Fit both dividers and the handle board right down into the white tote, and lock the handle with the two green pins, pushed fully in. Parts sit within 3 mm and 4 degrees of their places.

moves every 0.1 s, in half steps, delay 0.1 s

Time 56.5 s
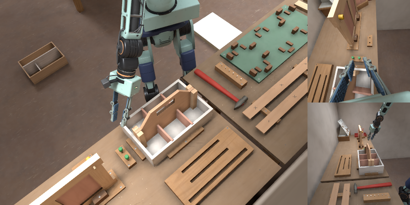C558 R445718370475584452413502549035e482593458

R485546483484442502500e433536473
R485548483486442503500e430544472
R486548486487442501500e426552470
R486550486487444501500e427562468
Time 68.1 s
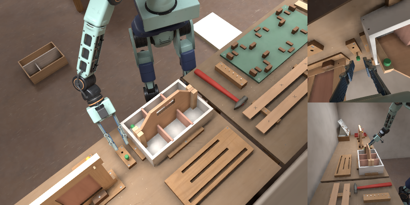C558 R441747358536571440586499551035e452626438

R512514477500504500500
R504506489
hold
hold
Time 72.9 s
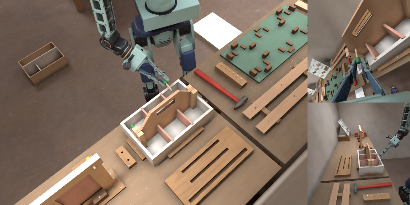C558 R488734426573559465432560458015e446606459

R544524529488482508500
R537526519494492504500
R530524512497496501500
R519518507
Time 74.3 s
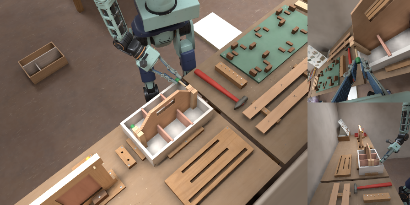C558 R500741432574560469435553446015e445612454

R507498492502498501500
R507498492502498501500
R506500491502500501500
R506500491
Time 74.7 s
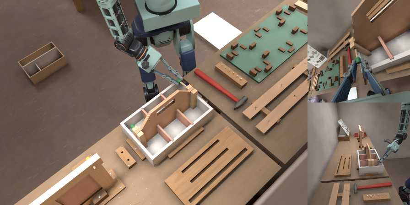C558 R501741430573561471435553446015e448610453

R507500492
R509500489
R509502489
R506502490
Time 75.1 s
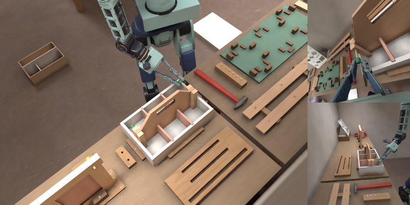C558 R503741429574561471435553446015e449610453

R506500490
R506500490
R506502490
R506502491
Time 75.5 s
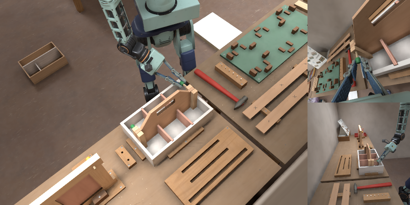C558 R505741427574561471435553446015e450610452

R506502490
R507502488
R507500488
R506502490
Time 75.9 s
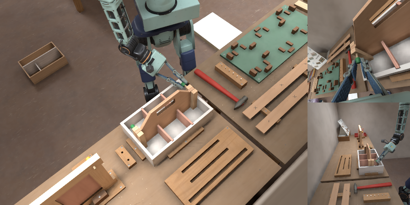C558 R506741425574561471435553446015e450611451

R506502490
R506502490
R507502488
R507502488
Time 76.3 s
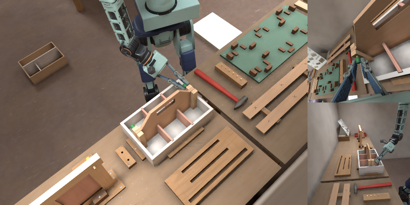C558 R508741423574561471435553446015e452611450

R506502490
R506502490
R506502490
R498502499
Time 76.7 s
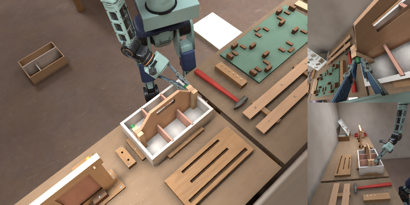C558 R509741422573561471434553446015e453611450

R498502499
hold
hold
hold
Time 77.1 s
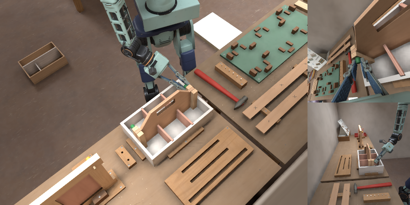C558 R509741422574561471435553446015e452611450

hold
R499502497500500500519
hold
hold
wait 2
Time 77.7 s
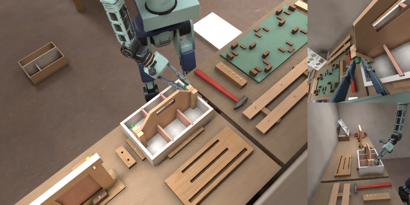C558 R508741422574561471435553446032e452611450

hold
R496498505
R490494509
R480486513
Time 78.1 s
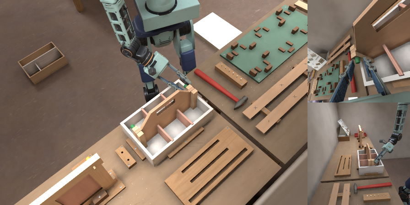C558 R508741422574561471435553446035e452611450

R465472516
R452454511
R442438500
R437426490
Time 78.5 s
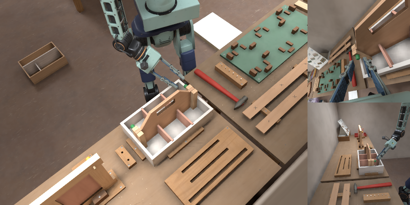C558 R499733424573561471434553446035e452605456

R434424486
R437426485
R447436487
R459450490
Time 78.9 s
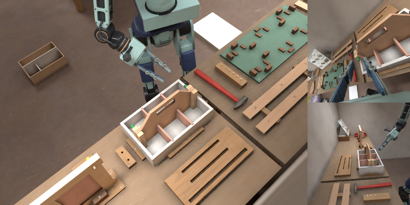C558 R486717422573561471434553446035e457594468

R473468493
R484482496500500500500
R494494498
hold
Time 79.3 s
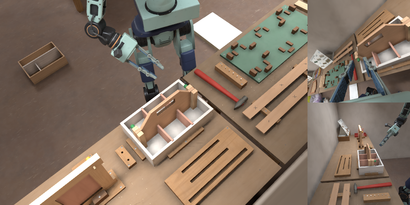C558 R480711420573562471434553446035e458591472

hold
hold
R494504493497502503465
R486510488495504507500
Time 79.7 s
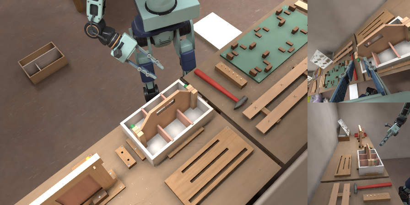C558 R480711420573562470434552446035e458591472

R475520477491508511500
R464528466486512518500
R450538452480518524500
R439546443475520529500
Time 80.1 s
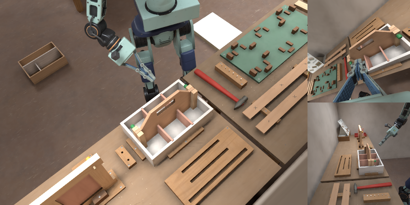C558 R474716414564566460425540447000e457592471

R430552437477520532500
R427554436479520530500
R428552437483518526500
R432550438487514523500
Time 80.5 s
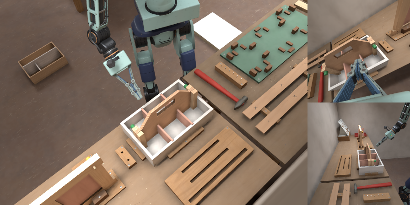C558 R459727400543569441413515454000e452597467

R443544445488512519500
R459538451492510514500
R481532456494506509500
R498530458
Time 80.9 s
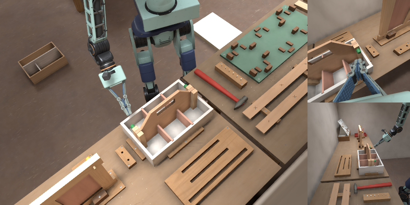C558 R449736389531569434409502460000e447605460

R505524465
R505516476
R503506488
R501502496
